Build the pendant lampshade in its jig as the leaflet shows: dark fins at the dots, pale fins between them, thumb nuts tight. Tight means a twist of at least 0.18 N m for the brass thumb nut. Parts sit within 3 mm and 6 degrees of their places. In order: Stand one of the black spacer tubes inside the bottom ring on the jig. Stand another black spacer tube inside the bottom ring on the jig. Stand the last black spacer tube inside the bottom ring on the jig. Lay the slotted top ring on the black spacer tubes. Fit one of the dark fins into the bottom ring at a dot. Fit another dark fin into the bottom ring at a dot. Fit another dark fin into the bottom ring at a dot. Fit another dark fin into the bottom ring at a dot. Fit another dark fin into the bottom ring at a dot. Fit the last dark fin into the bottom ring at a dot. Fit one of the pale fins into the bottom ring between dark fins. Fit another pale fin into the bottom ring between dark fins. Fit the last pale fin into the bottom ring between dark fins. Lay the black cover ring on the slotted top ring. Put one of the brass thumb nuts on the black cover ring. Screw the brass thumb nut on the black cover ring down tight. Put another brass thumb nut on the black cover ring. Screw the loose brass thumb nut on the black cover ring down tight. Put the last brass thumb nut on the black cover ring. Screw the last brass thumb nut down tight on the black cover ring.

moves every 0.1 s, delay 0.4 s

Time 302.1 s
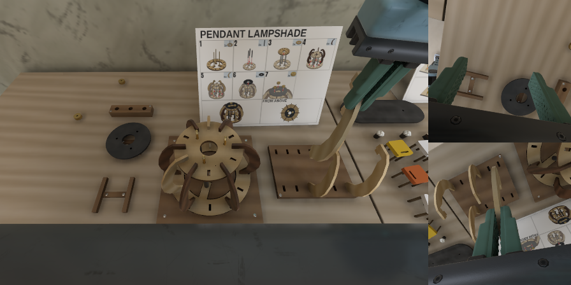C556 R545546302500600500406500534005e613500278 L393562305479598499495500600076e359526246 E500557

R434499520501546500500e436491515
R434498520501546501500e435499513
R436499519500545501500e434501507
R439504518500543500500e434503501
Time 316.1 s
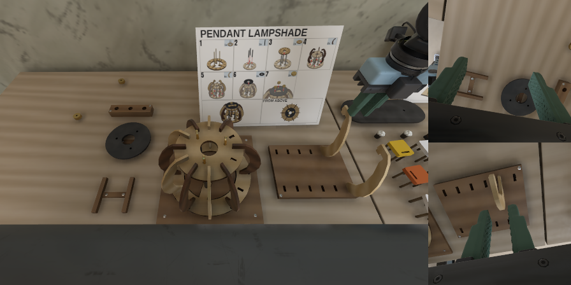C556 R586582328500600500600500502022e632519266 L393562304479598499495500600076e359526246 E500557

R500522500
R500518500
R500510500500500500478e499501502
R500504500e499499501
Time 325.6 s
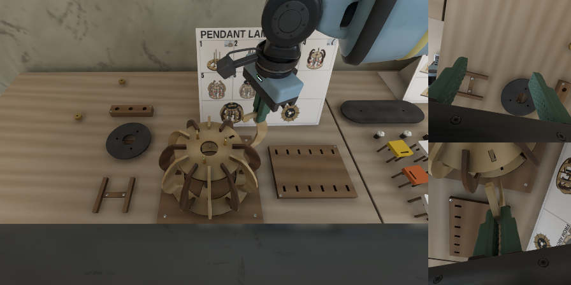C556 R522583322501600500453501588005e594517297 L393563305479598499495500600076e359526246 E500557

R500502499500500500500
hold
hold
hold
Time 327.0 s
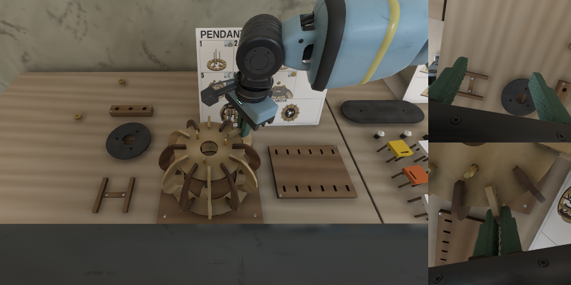C556 R518593321501600500450501587005e590522300 L393562304479598499495500600076e359526246 E500557

hold
R500501500500500500514 L504502502500502492497
R500500500 L508506505500506485500
R500492500 L513520511499516486500
R500481500 L519536518499526490500
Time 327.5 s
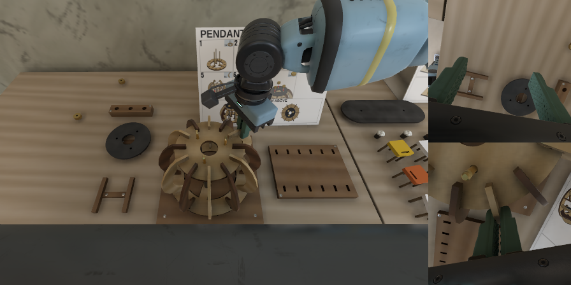C556 R518594321501600500450501586005e590522300 L393562304479598499495500600076e359526246 E500557

R501469501500499500500 L523547524499533494500
R504459504501497500500e504478493 L523553526500536498500e509504527
R511453516505490500500e508475490 L524555526500537499500
R518452528509482500500 L524555526500537499500
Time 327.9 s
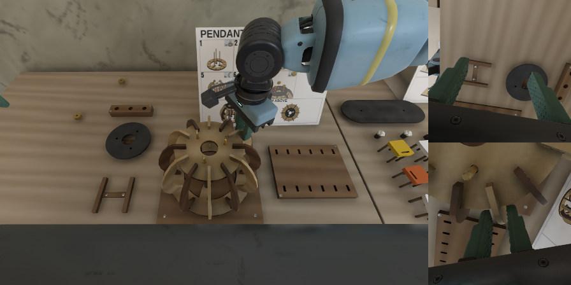C556 R518591321501600500450500586019e591521300 L398568308497600500513501599073e359529246 E500557

R524455535511477498500 L524555526501534500500
R526458540512476497500 L522553525501528500500
R524462545513476496500e509489491 L519546522501520500500
R522467550514477495500e504491494 L516538518501514500500
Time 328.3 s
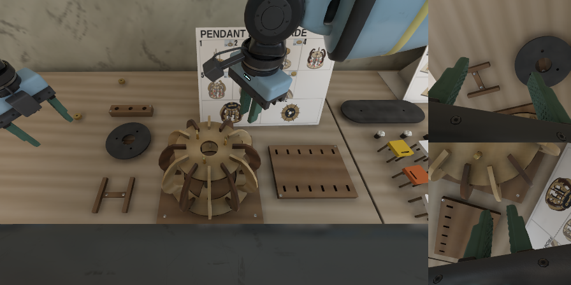C556 R522573326500600505440496580019e595512296 L408592320500600499563501578073e364532260 E500557

R519474554514479494500e499497499 L510524512501508500500
R517480557515481494540e495500503 L505512507501504500500
R515487560515483493540e492503505 L502506503
R513491560515485493540e488505508 L501502501
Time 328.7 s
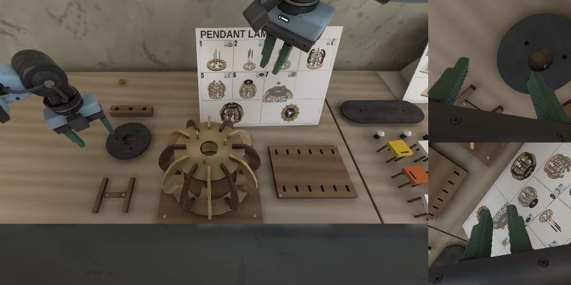C556 R532555344500597523416487552019e599507292 L417613330500600499587500549073e372539273 E500557

R512491561515485492540e486508509
R512491559515486492540e483508511
R510492551513488492540e483507509
R507495541511491493500e485507507
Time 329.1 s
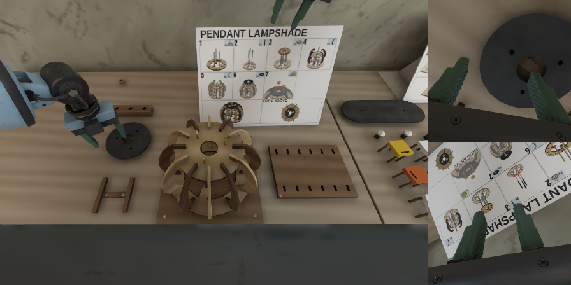C556 R540546369499590543404488524049e595508294 L419618333500600500590500543073e374540275 E500557

R504496528508494496500
R502498516505497498500
R500500507
hold
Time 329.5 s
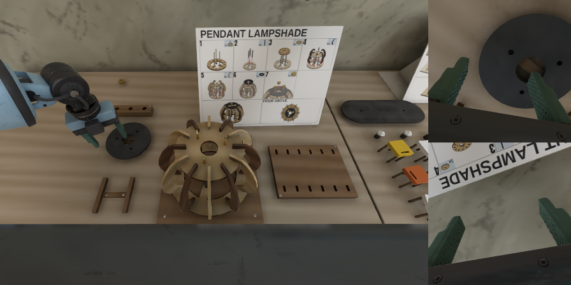C556 R545542393500580560400497503106e588511298 L419619333500600500590500544073e374540275 E500557

hold
R500500500
R502500500500499500460
R509502498500499500460
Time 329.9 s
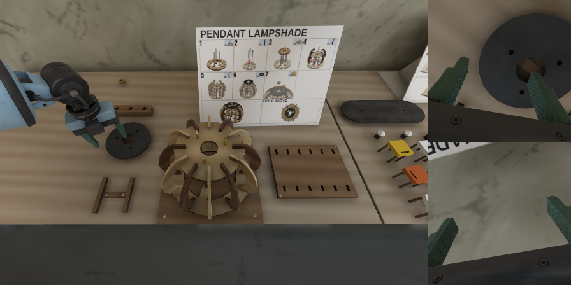C556 R546542399499577564400500499110e586512299 L419618333500600500590500544073e374540275 E500557

R519504495501500500460
R535506492502500500460
R548508490503500500460e543504482
R558510488503500500460e548507476
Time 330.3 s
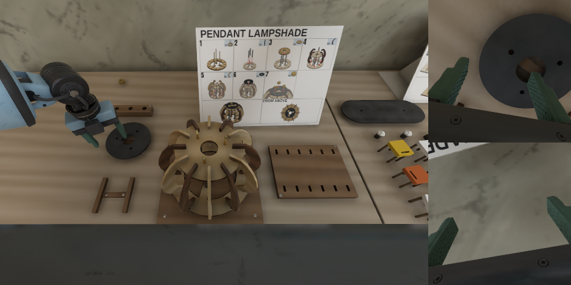C556 R547542399499577564400500498103e588513298 L419618333500600500590500544073e374540275 E500557

R562511486504500500460e550511471
R562515485504500501462e546514471
R560520485504500500500e542517469
R551531485505500500500e537521469
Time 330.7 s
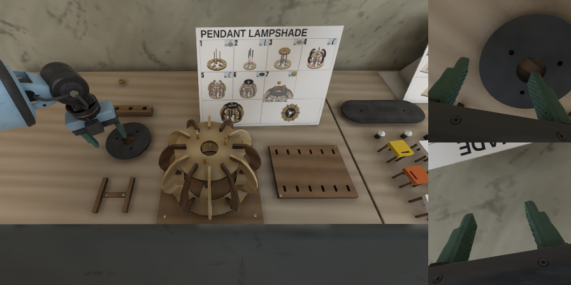C556 R564545395499574567400500498046e606515291 L419618333500600500590500544073e374540275 E500557

R541543484506500500500e532525470
R528552485507500500500e525527475
R516555487507500500500e518524479
R507557490506500500500
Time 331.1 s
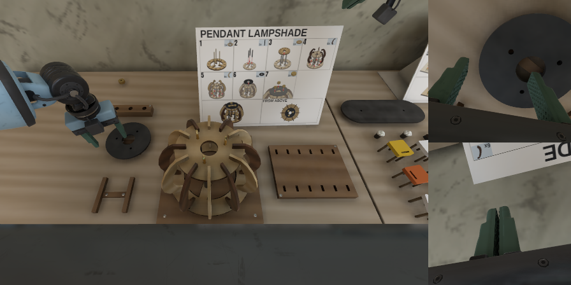C556 R591553389499569572400500499000e625523278 L419619333500600500590500544073e374541275 E500557

R502555495505500501500
R496550501504500501500
R492541505
R492528505
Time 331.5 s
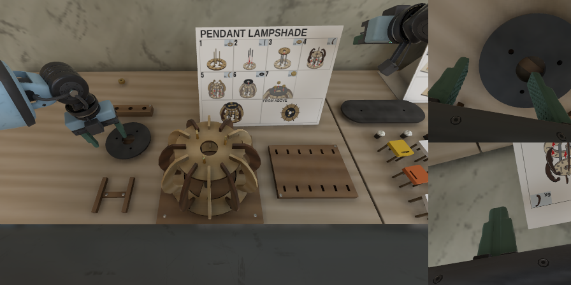C556 R602576383499562579400500499000e633534269 L419619333500600500590500544073e374540275 E500557

R496516503
R498507502501500500500
hold
R500499500
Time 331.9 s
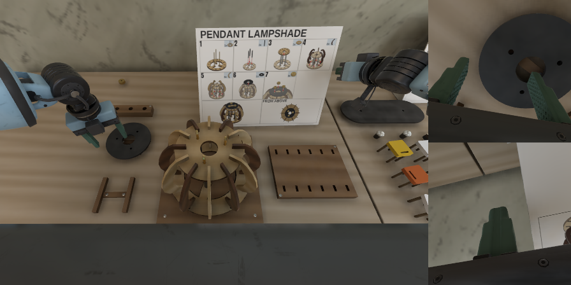C556 R600596383498558581400499498000e631543271 L419619333500600500590500544073e374540275 E500557

hold
hold
hold
R500500500
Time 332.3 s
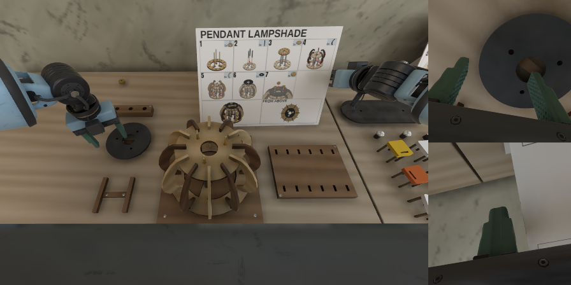C556 R599599384498557582400500498000e630544272 L419619333500600500590500544073e374540275 E500557

R498500500
R497500500
R496500500
R497500500
R497500500
R497500500
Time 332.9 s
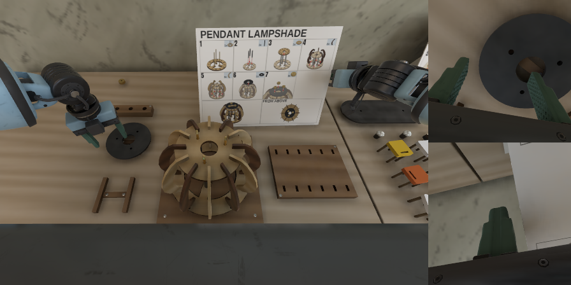C556 R598599384499557582400500498000e630544272 L419619333500600500590500544073e374540275 E500557

R497500500
R497500500
R497500500
R497500500
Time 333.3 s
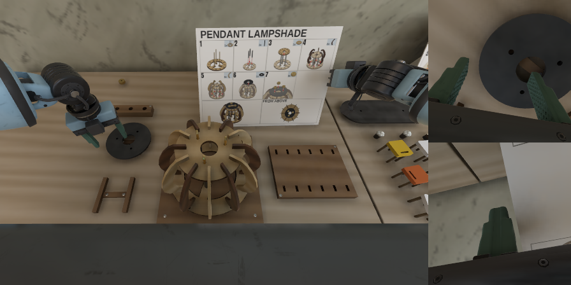C556 R597599384499557582400500499000e630544273 L419619333500600500590500544073e374540275 E500557

R497501500
R497501500
R497500500
R497500500
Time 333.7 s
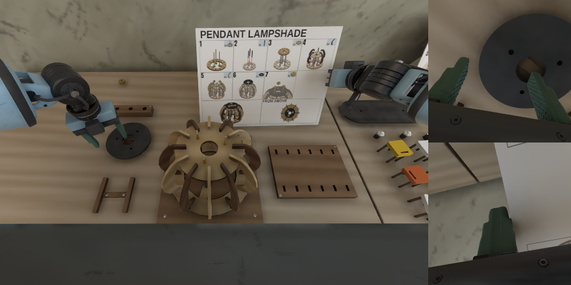C556 R596599384499557582400500499000e630545273 L419619333500600500590500544073e374540275 E500557

R497500500
hold
R499500500
hold
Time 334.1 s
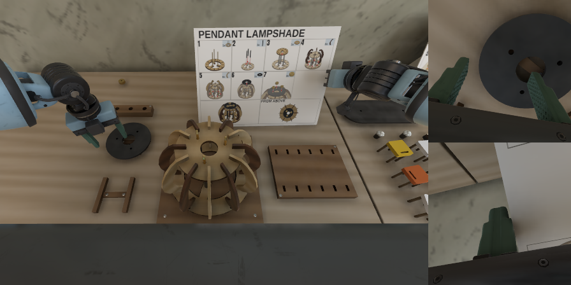C556 R595599384499557582400500498000e629545273 L419619333500600500590500544073e374540275 E500557

hold
R492500500
R483500500
R476500500
R474500500
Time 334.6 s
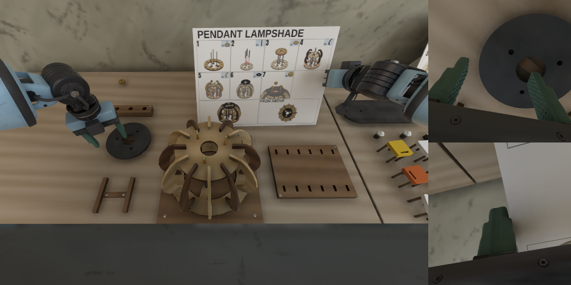C556 R594599384499557582400500498000e629545274 L419619333500600500590500544073e374540275 E500557

R473499500
R473499499e490499512
R472500499
R473500500
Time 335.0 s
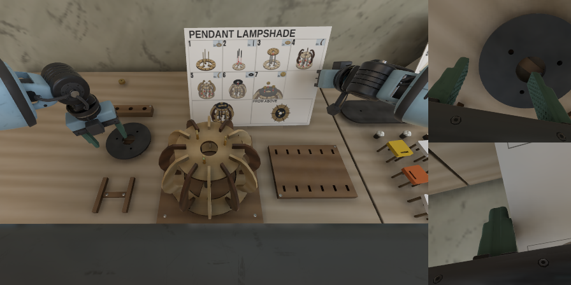C556 R585599384499557582400500499000e626546277 L419619333500600500590500544073e374540275 E500557

R473500500
R472500500
R473500500
R475500500
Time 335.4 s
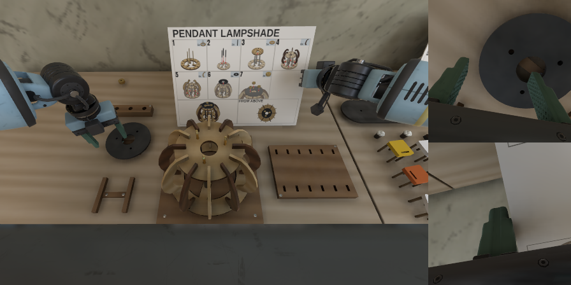C556 R574598384499557582400500499000e622546281 L419618333500600500590500544073e374540275 E500557

R481500500
R487500500
R494500500
hold
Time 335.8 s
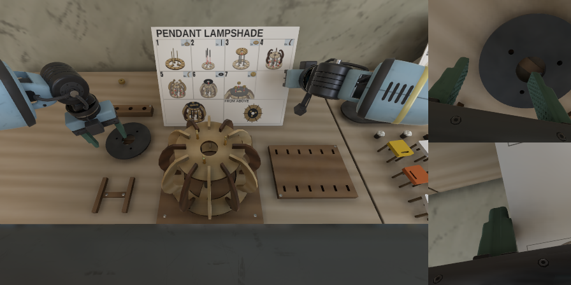C556 R562598383499557582400500498000e616548286 L419618333500600500590500544073e374540275 E500557

R500500500
hold
R501500499 L500501500
R509498498 L500508500
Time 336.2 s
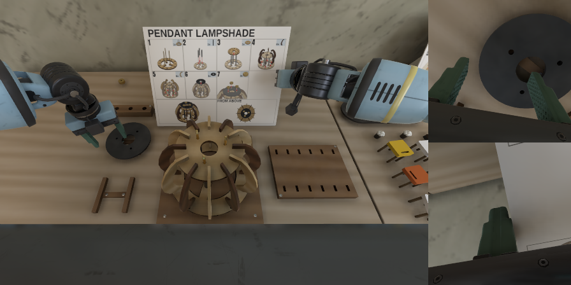C556 R558598383499557582400500499000e614548288 L419618333500600500590500544073e374540275 E500557

R520496497 L500515500
R532494494499502503500 L500516499
R539494490498506510538 L500513500500500500460
R537495487496514524500 L499507500500500500460
R530498485494522537500 L500501499500500500460
R525500485493526542500e519503476 L501491499500500500460
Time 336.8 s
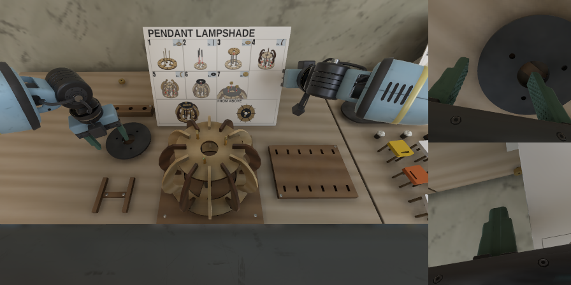C556 R567597382499558582400498500000e620547283 L420624333500600500590500544073e375543276 E500557

R523500486492528542500 L504481499500501500490e499489500
R522499486490528542500 L514470496500504500490e500484501
R522501486489528541500 L524461493500507500490e502483503
R522501486488530541500 L531452491500510500500e505481505
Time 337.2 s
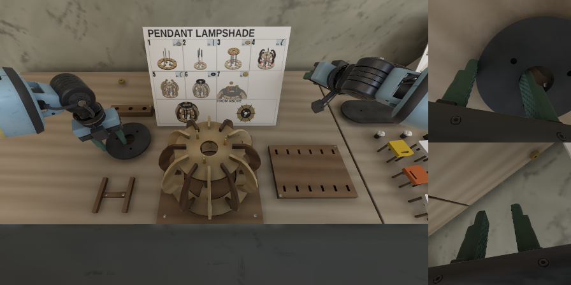C556 R581596375493562578417453530038e630548272 L420624333500600500590500544052e375543276 E500557

R522501485487530540500 L535448489500511499500e508477507
R522500485487530539500 L536446489500510499500e509477508
R521502485486531538500 L535448488499510500500e512478510
R521500486485532538500 L537447489499511500500e516477512
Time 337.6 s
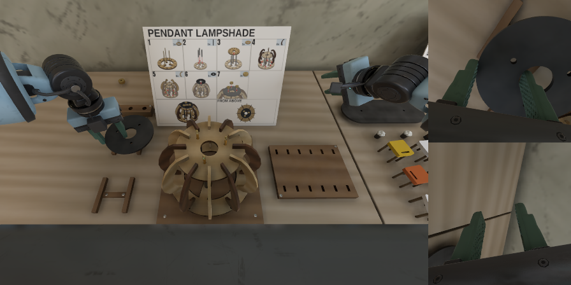C556 R590596369485567572480426565038e636548263 L429608330500600500594500534052e376535277 E500557

R522498486484531537500 L540449488500512500500e521475514
R521501486484529533500 L547464485500514500500e527479518
R517501488486526529500 L555479482500517500500e534485523
R512501492490518520500 L558494481499518499500e539493525
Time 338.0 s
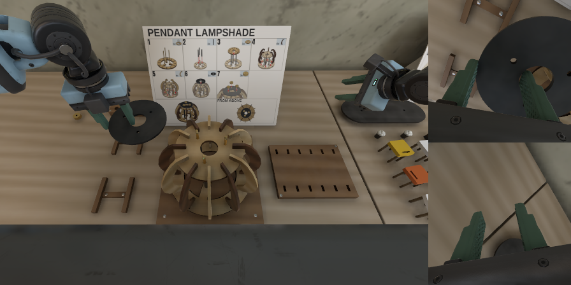C556 R600596363477571567553451569038e640547255 L445583325500600500598500518052e381525281 E500557

R507500496494510511500 L559503481499517499500e542498525
R503500499497504505500 L550509483500515499500e539500520
L539511487500512499500
L523510492500507499500
